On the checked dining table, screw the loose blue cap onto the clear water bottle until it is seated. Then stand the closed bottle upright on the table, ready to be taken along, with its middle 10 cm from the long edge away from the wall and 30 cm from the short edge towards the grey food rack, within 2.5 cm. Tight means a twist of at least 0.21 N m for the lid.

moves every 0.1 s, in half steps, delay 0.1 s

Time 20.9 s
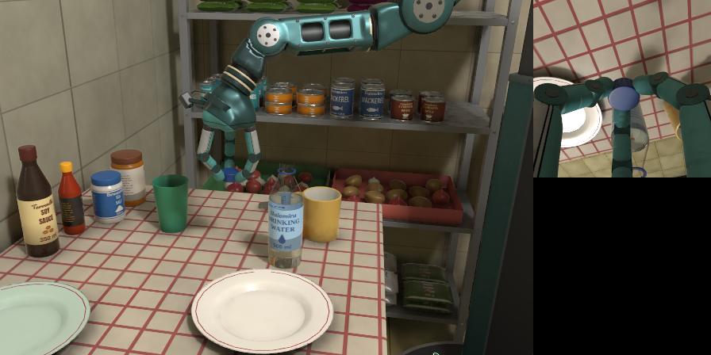C522 R485584470496600509580499559024t500482651i518510651m481511652e566512481

R505474496527418510500i462481470
R505476496527416510500i462481470
R505476496527416510500i462481470
R506478494528418508500i462481470
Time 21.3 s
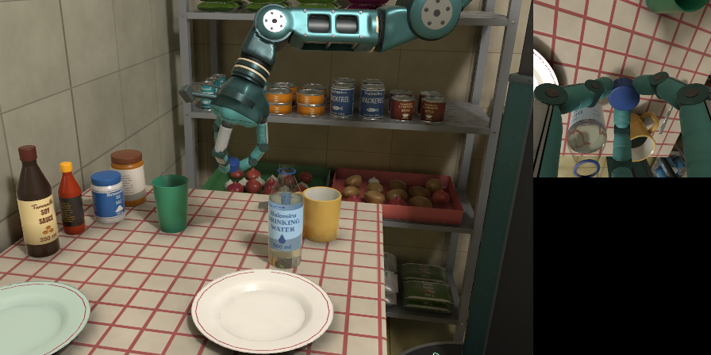C522 R486578470479596521535488593024t500482651i518510651m481511652e569515481

R507478497528418508500i462481470
R507478497527418510500i462481470
R507478497527418510500i462481470
R507480497528418508500t499529482i462481470
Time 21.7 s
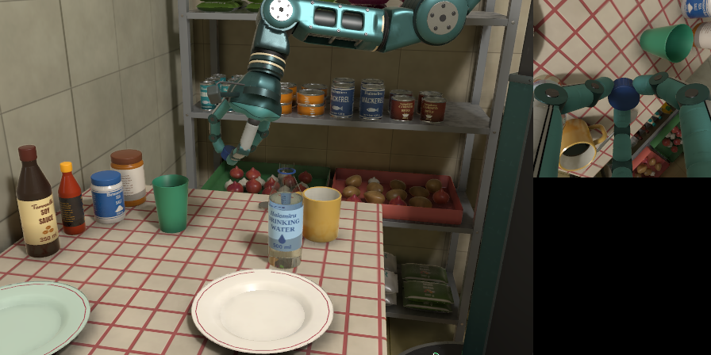C522 R486573469459589520479469593024t500482651i518510651m481511652e572517481

R507482497528418508500i462481470
R508482498527418510500i462481470
R508484498529418511500i462481470
R511486498529418511500i462481470
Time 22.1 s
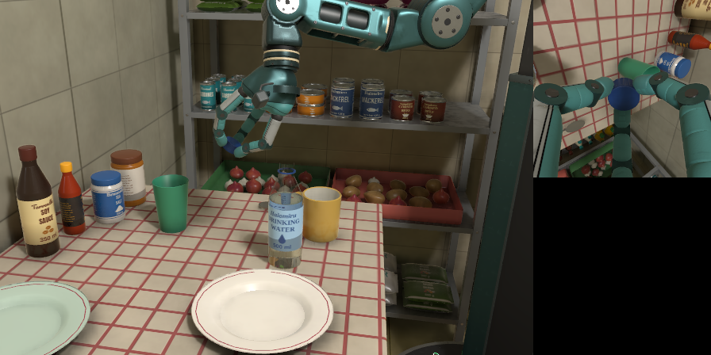C522 R488569468444583508435451558024t500482651i518510651m481511652e574518481

R512488496530418509500i462481470
R512486496530418509500i462481470
R513488494530418509500i462481470
R514490492528418508500i462481470m540477465
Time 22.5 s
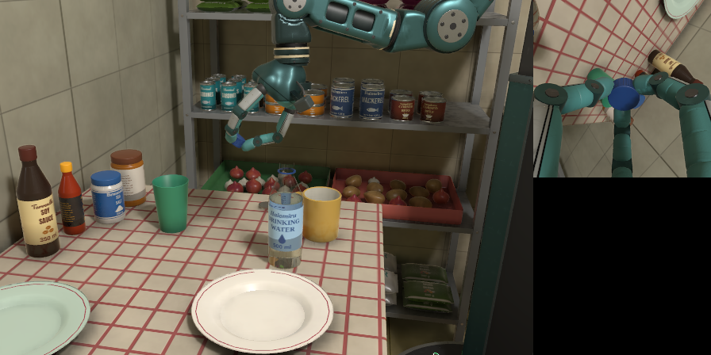C522 R490566467439578489421439502024t500482651i518510651m481511652e576520481

R514492492531418508500i462482470
R515490495531418508500i462482470
R518492495531418508500i461482470
R518494495530418505500i461482470
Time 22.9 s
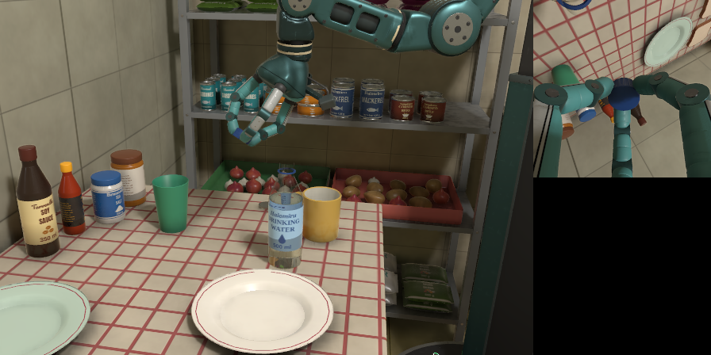C522 R493564466446579471441440446024t500482651i518510651m481511652e578521481

R518496495530418505500t499529482i461482470
R518494495530418505500t499529482i461482470
R520496494530418505500t499529482i461482470
R519498493530418505500t499529482i461482470
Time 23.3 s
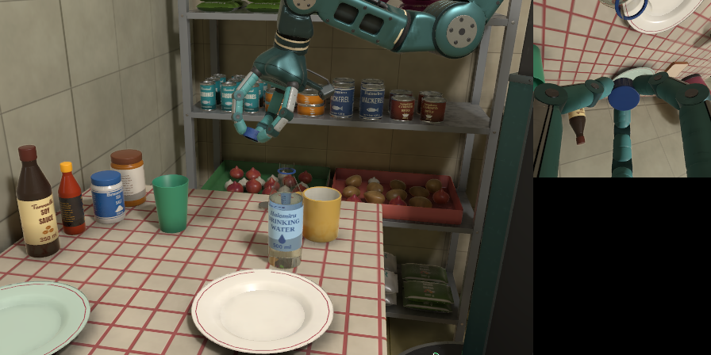C522 R497563464464585461487454412024t500482651i518510651m481511652e580522480

R519500493530418505500t499529482i461482470
R519502493530418505500t499529482i461482470
R518504495530418505500t499529482i461482470
R518508495530418505500t499529482i461482470
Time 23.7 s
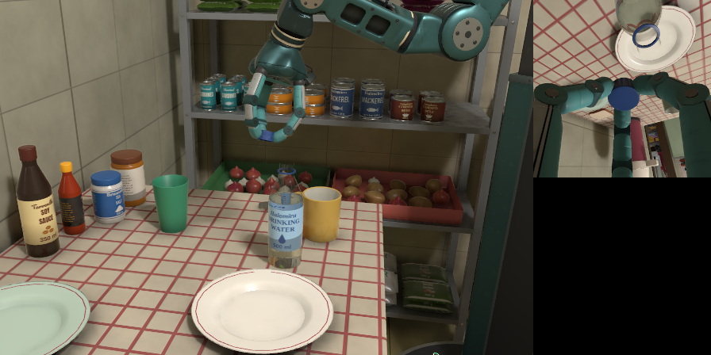C522 R502563463483592465542474413024t500482651i518510651m481511652e582523479

R519510493530418505500t499529482i461482470
R521514492531418503500t499529482i461482470
R520514494531422503500t499529482i461482470
R516514494528428504500t499529482i461482470
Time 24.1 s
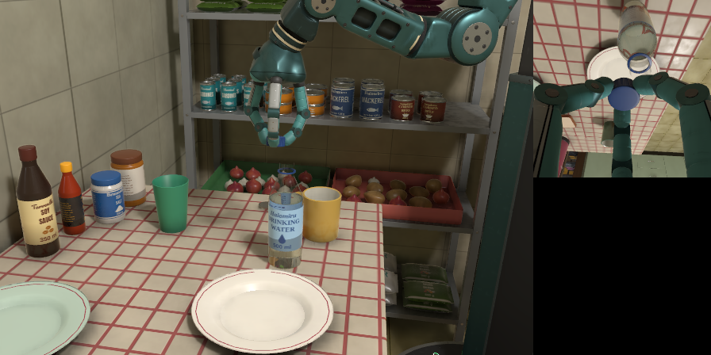C522 R506566462497598481585492449024t500482651i518510651m481511652e585524478

R513512494522438502500t499529482i461482470
R511510498518452502500t499529482i461482470
R507506500511470502500t499529482i461482470
R504504500504486500500t499529482i461482470
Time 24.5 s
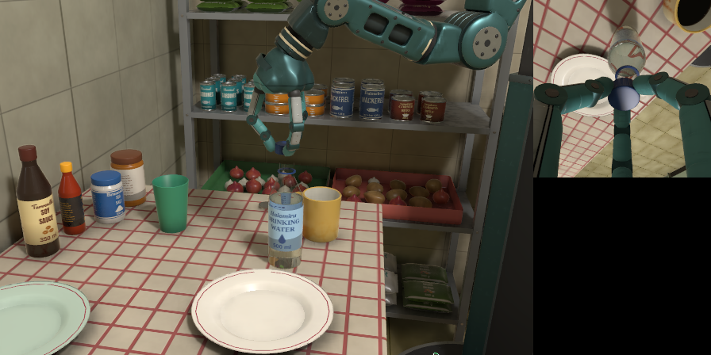C522 R509568462500600498600500491024t500482651i518510651m481511652e588526477

Rt499529482i461482470m540477464
Rt499529482i461482470
Rt499529482i461482470m540477465
R501504498t499529482i461482470
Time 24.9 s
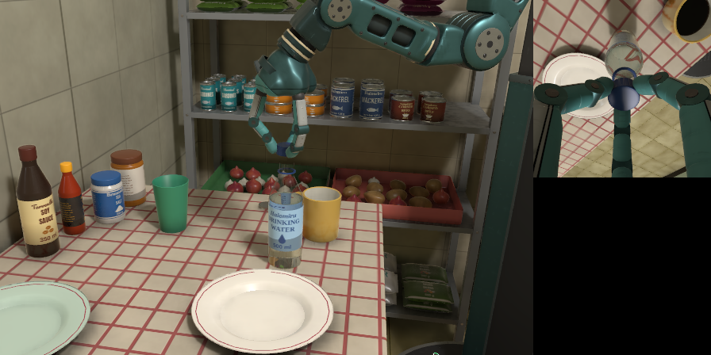C522 R509569462500600500600500497024t500482651i518510651m482511652e589526477

R502510497t499529482i461482470
R505514496500498500500t499529482i461482470
R504512498t499529482i461483470
R501510498500498500500t499529482i461483470
